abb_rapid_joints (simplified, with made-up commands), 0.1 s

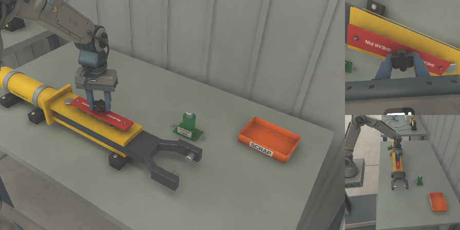R joints -5 23 4 109 -2 48 -14, 524 68 150, 1 0 -100, -41 91 0, 39. Torso joints 491. Base. Camera -63 -509 764, 68 38 -63, 51 -86 3
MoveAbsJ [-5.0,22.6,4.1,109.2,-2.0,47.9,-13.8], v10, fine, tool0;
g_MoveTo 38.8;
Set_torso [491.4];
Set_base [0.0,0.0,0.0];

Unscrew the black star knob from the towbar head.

MoveAbsJ [-0.2,22.4,10.2,109.7,-5.6,48.1,-39.1], v300, fine, tool0;
g_MoveTo 0.0;
